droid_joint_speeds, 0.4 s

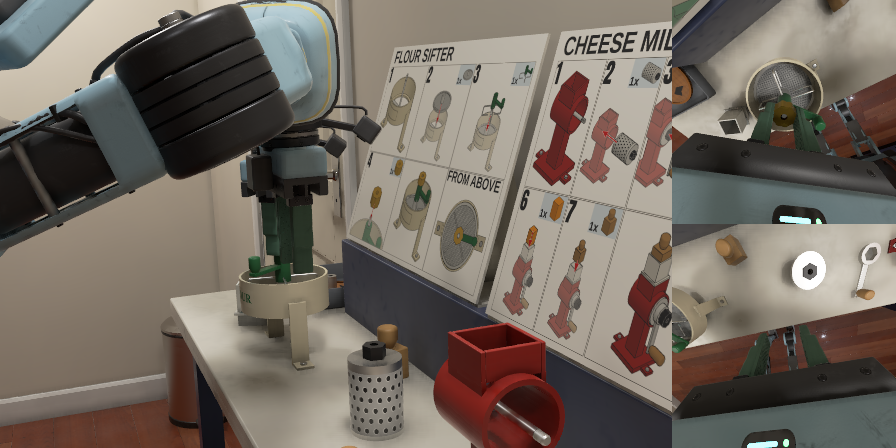R joints 146 40 -98 110 -67 91 -110, 452 -164 187, 0 1 -100, -2 -100 -1, 42. L joints 130 23 -86 94 -79 98 -152, 499 73 152, 0 1 -100, -70 -72 -1, 27. Torso joints 382. Base. Camera 207 -1016 388, 32 93 -19, 94 -33 -5

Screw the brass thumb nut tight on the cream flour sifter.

[0.00, 0.00, 0.00, 0.00, 0.00, 0.00, 0.00, 0.61, -0.02, 0.00, 0.03, -0.01, 0.00, 0.02, -0.27, 1.00, 0.000, 0.000, 0.000, 0.000]
